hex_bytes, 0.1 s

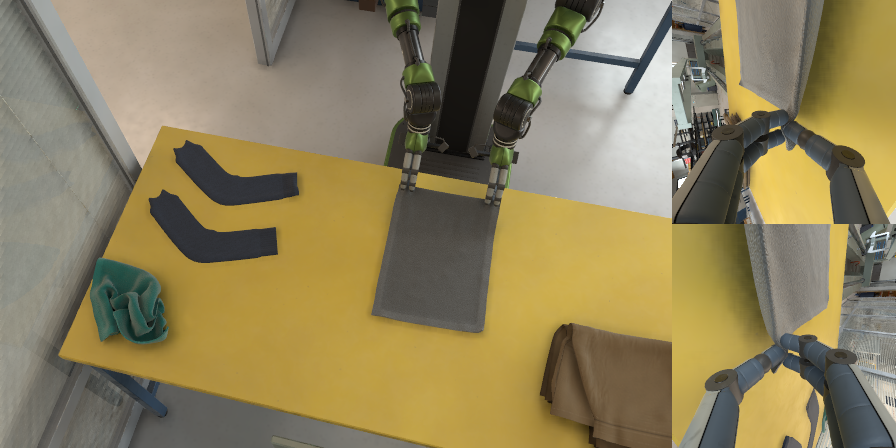R 144 1459 899, -19 57 -80, -13 -82 -55, 0, tips 0 -7 145, 12 5 146, -12 5 146. L 359 1458 849, -18 57 -80, 13 82 56, 0, tips 0 8 144, 12 -4 146, -12 -5 146. Base. Camera 2328, -3 88 47, 100 3 0

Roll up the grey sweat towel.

7FC7947EC8117FA7F8FFF80080080080080080080080080080086D7EB7E48027FCFFF800800800800800800800800800800800800
